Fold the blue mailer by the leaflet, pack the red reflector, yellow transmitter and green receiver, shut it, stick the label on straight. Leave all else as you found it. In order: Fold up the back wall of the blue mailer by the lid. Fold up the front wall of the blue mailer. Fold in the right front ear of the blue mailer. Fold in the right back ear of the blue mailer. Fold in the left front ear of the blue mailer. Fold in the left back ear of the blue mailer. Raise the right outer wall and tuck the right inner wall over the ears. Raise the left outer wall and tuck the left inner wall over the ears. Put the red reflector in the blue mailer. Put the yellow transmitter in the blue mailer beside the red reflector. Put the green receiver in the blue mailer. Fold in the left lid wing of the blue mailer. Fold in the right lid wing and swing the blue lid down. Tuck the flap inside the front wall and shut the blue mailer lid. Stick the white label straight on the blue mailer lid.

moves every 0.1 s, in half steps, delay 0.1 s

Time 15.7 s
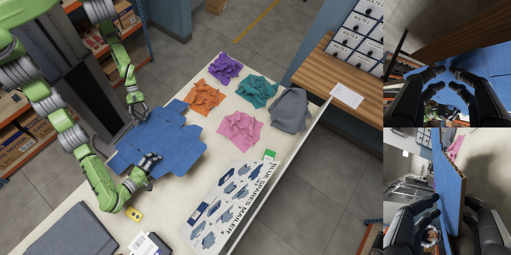C563 R456727326563526574512590458028t518478646i518522646m482522646r482478646e372697341 L425746391518571431597500525005t519511647i518489647m482489646r482511646e380701503

Lt500504501
Rt500505500i500496500m500496500r500504500
Rt500505500i500496500m500496500r500504500
Rt500505500i500496500m500496500r500504500
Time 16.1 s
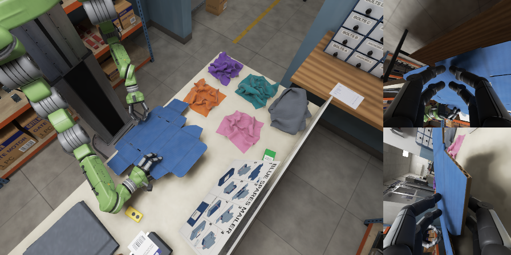C563 R456727326563526574512590458020t518483646i518518646m482518646r482482646e372697341 L425746391518571431597500525006t518511646i518489647m482489646r482511646e380701503

Rt500505500i500496500m500496500r500504500
Rt500505500i500496500m500496500r500504500
Rt500505500i500496500m500496500r500504500 Lt500504502
Rt500505500i500496500m500496500r500504500
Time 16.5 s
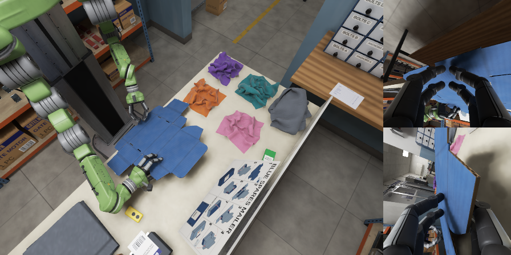C563 R456727326563526574512590458010t518489646i518514646m482514646r482486646e372697341 L425746391518571431597500525005t518511646i518489647m482489646r482511646e380701503

Rt500505500i500495500m500495500r500505500
Rt500504500i500495500m500495500r500505500
Rt500500499i500499500m500495500r500505500 Lt501505502
Rt500500499i500501500m500501500r500505500
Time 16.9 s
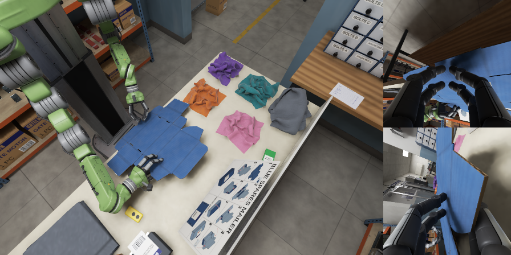C563 R456727326563526574512590458001t518493647i518510647m482510647r482491647e372697341 L425746391518571431597500525005t518511646i518489647m482489646r482511646e380701503

Rt500508497i500490496m500491496r500508496
Rt500519491i500473486m500475486r500524486 L500502500
Rt500527483i500460473m500462473r500536473
Rt500528481i500459470m500460470r500538471e499510503 Le498500496
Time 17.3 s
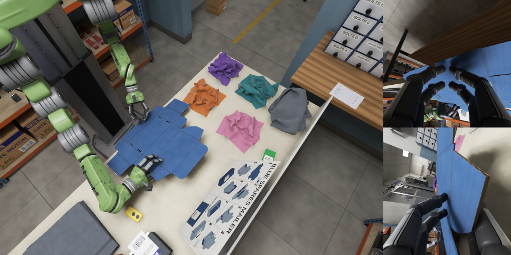C563 R456727326563526574512590459000t518496646i518509647m482508646r482494646e372697341 L425746391518571431597500525006t519511647i518489647m482489646r482511646e380701503

hold
Ri500459470r500536473
hold
Lt500505502
L500490500t500512501i500494500m500494500r500506500
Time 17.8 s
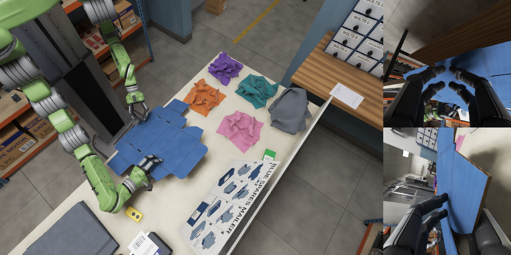C563 R456727326563525574512590459000t518497645i518509646m482507646r482495645e372699342 L425746391518571431597500525006t519511647i518489647m482489646r482511646e380701503

L500470500t500519501i500488500m500489500r500511500
L506458481495490498500t500525499i500484500m500484500r500516500
L518460451487472493500t500513499i500486500m500486500r500514500
L525468429482462491500t500502499m500491500
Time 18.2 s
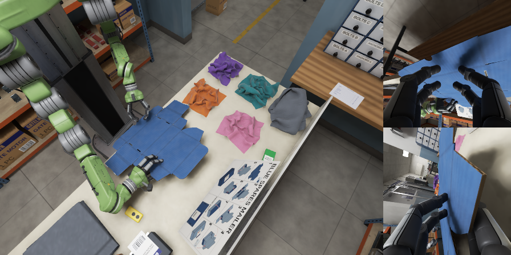C563 R456727326563526574512590459000t518497645i518509646m482507646r482495645e372698341 L426740388522569431595500531040t519533647i518477647m482477646r482523646e382701503

L527470419479458490500t500495500i500496500
L519484432482462491500t500495500
L512506456486476494500
L504516480494488496500
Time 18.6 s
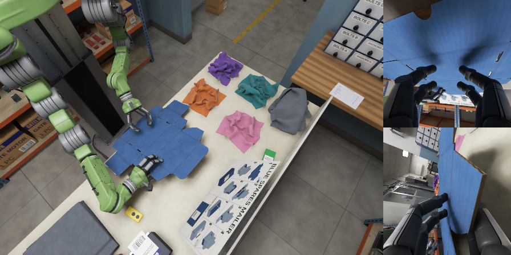C563 R456727326562526574512590458000t518497645i518509646m482507646r482495645e372698342 L432736373545558432583500556043t519530647i518471647m482471646r482529646e398708493

L500510496
R499504503492498493500 L498508501
R501516502480492479500 L501518502
R501528502478490473500 L500526500
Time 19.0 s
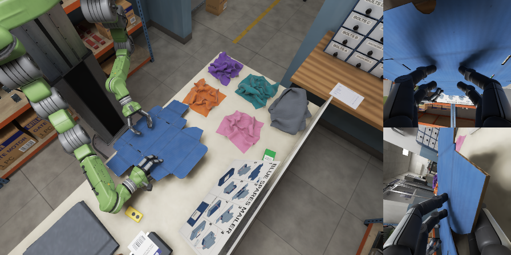C563 R456728326563526573517588455000t518497645i518509646m482507646r482495645e372699342 L433738371549556433581500558042t518529647i518471647m482471646r482529646e399709490

R499538503482492478500 L500530500
R497534504487494487500 L499532503
R497522504 L499530503
R497510504i500459469r500536474 L497526504
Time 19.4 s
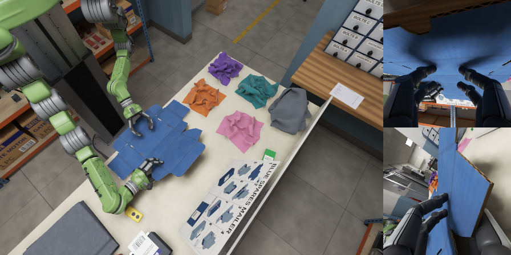C563 R456735326563525573531578446000t519497645i518509646m482507646r482495645e373700340 L433742371549556433581500559042t518530646i518472646m482471646r482529646e399710490

R499504503 L498526505
Lt501498500i500498501
L501524506503502501500t501498500i500499501m500501500r500499500
Lt501495499i500505500m500506499r500494499
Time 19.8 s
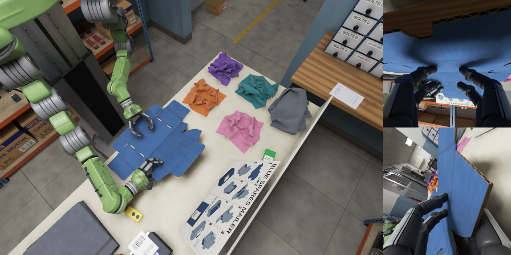C563 R456736326563525573531578446000t519497645i518509646m482507646r482495645e373700340 L433743370549555432581501559042t518530647i518473646m482471646r482529646e399710490

Lt501492498i500510498m500512497r500488497
Lr500490498
R497492504494496496500 Lt501493499i500507499m500504499r500495499
R490484507487492488500 Lt501496500i500504500m500498501r500502501
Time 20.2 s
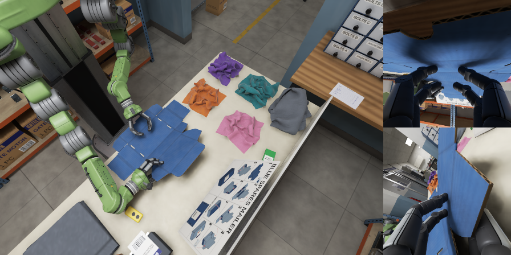C563 R455736326563525573532578446000t519497645i518509646m482507646r482495645e373700340 L433743370548555432581501558038t518528646i518474645m482481644r482519644e399710490

R482476513480488479500 Lt501497500i500503500m500495502r500505501
R476470519471484470500 Lt501498500i500502500m500495501r500505501
R470470524466484463500 Lt501499500i500501500m500495501r500505501
R466474526465482462500m500459469r500534475 Lt501500500i500500501
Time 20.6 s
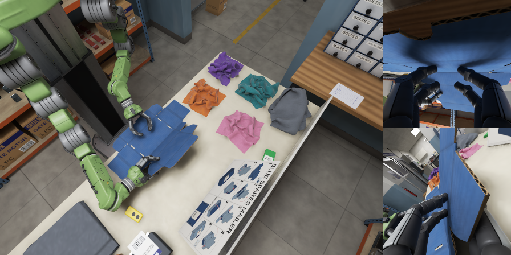C563 R452731329563525573550560437000t519497645i518509646m482508647r482496645e369702344 L433743370548555432581501558038t518527646i518473645m482477645r482523645e399710490

R463478530466482463500 Lm500497501r500503501
R459482534466482463500
R453490539466482463500i500459471m500458467
R448498544464482464500 Lt501500501i500499501m500499500r500501500
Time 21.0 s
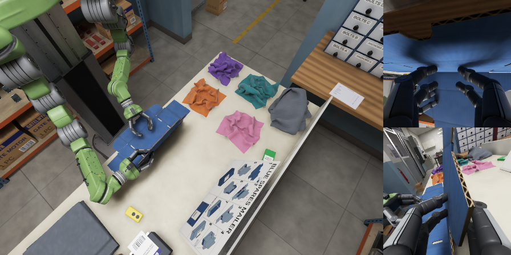C563 R443726335563524573570524432000t519497645i518509645m482509647r482496645e363707352 L433743370548555431581501558038t518528646i518473645m482474646r482526646e399710490

R447510547464482464500
R449520546465482466500
R452532542465484466500m500457466r500532477 Lm500499500
R457542539465484466500i500461473m500458467 Lt501501500
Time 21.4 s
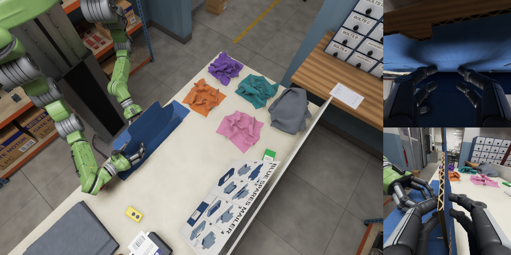C563 R432727344563524574578483439000t519496645i518508645m482509647r482497645e355711363 L433743370549554432581501558038t518527646i518473645m482473646r482527646e399710490

R465546533468486471500
R474544524474490479500 L501522506
R488530513t500529481i500463475
R503514501504500512500r500530478
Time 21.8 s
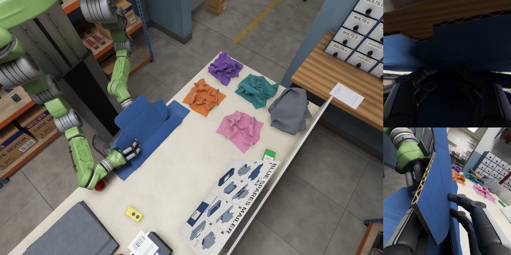C563 R425733350563524574574452452000t518495646i518506644m482511647r482498645e349714371 L432743370549554431581501558038t518528646i518474645m482472646r482527646e399710490

R513498491516506528500i500462474m500457469r500533473 Lr500501500
R523486484526510538500
R531480478531512545500
R536480473531514545500
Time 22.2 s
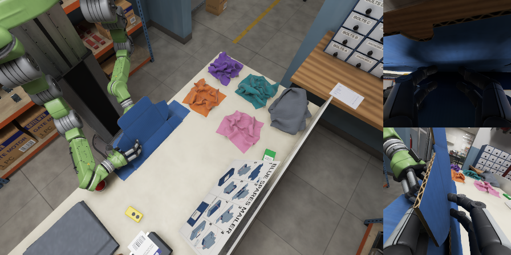C563 R428730348562524575578472445000t518495646i518506644m482510647r482498645e351713368 L432743370549554431581501558038t518528646i518474645m482472646r482528646e399710490

R537486472531516545500
R538490469531516545500
R540496469529514544500
R542500468529514544500
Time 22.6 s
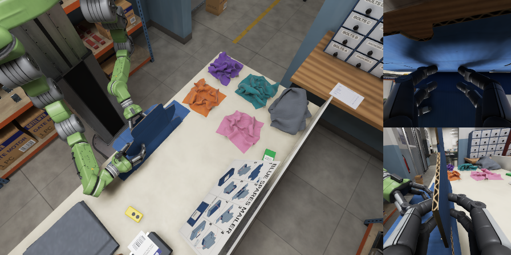C563 R436725341562523575576509435000t518495645i518507645m482510647r482498645e356710361 L432743370548554431581501558038t518528646i518474645m482472646r482528646e399710490

R542506468529514544500
R540510469529514544500
R536512473524514539500
R529512478518510531500t500528482i500461472r500534472
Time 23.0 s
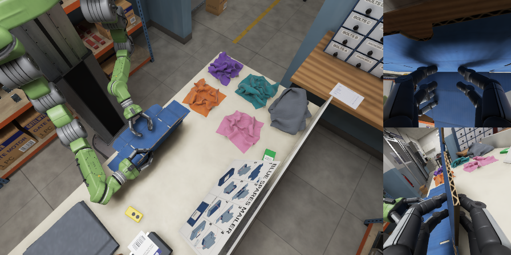C563 R444726334562524575563543435000t518496645i518507645m482510647r482498645e363706352 L433743370548554431581501558038t518528646i518474645m482472646r482528646e399710490

R518508487511506521500
R508504494505504513500
R504500498
hold
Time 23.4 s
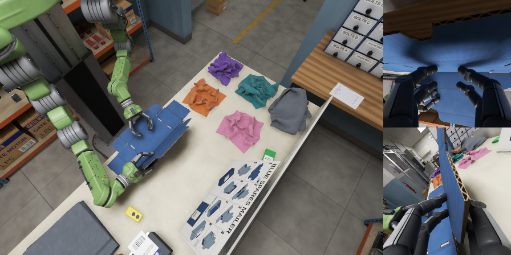C563 R448728332562524574554555437000t518496645i518508645m482510647r482498645e366704348 L433743370548555432581501558038t518528646i518474645m482472646r482528646e399710490

hold
Rt500515492i500478488m500476487r500519488
R499498498t501500500i500499500m500499500r500501500
Rt500499500i500501500m500501500r500499500
R496500497t500498500i500501500m500501500r500499500
R496500496t500498499i500501499m500501499r500498499
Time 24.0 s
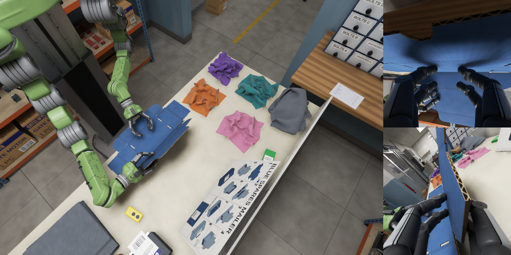C563 R447727332562525574554555436000t518494646i518510646m482512648r482496645e366703348 L433743370548555431581501558038t518528646i518474645m482472646r482528646e399710490

R494500492t500498499i500501499m500501499r500498499 L501520506
R478500475t500491500i500509500m500507498r500489500 L501504506
R461500454t500489501i500510501m500508499r500486502 L501488506
R445500436i500508501m500506500 L500470504
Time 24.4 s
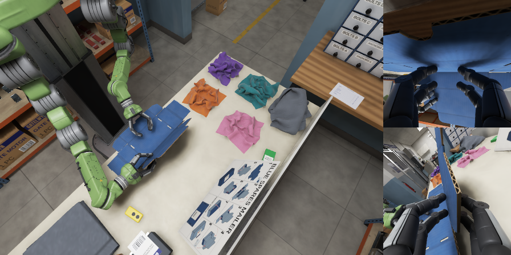C563 R445727329562526574553555436006t518490645i518512645m482515647r482493645e365703347 L433743371548555432581501558039t518528646i518473646m482472646r482528646e399710490

R436498427r500493501 L499460503i500499500m500499500r500501500
R441498436 L497476504
R461500459r500498500 L498490501
R486500485
